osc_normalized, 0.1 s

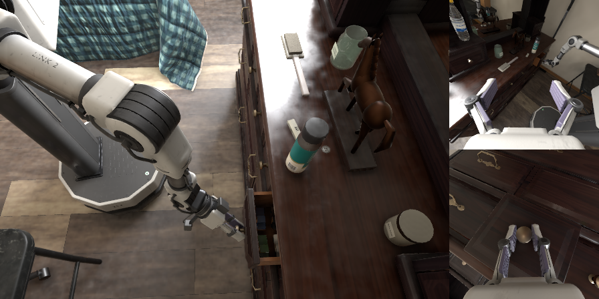R 520 -617 70, 59 -48 -64, 15 85 -50, 29. L 553 280 660, 34 -86 -39, -89 -43 17, 96. Camera 442 -759 915, 10 44 -89, 98 -22 1

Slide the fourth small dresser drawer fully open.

[-0.104, 0.014, 0.001, 0.003, -0.004, 0.008, 1.00, -0.002, 0.000, 0.001, 0.000, 0.000, 0.000, -1.00]
